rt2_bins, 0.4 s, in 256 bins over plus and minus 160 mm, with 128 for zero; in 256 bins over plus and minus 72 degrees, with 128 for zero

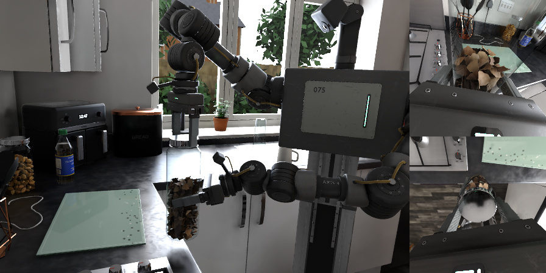R 475 -363 306, 0 0 -100, -53 -85 0, 77. L 478 -372 146, 35 -89 -30, -93 -36 0, 91. Camera 1155 -1 473, -89 -40 -20, -41 91 4

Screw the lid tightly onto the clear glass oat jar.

0 128 128 128 128 128 51 99 128 128 128 128 128 128 68
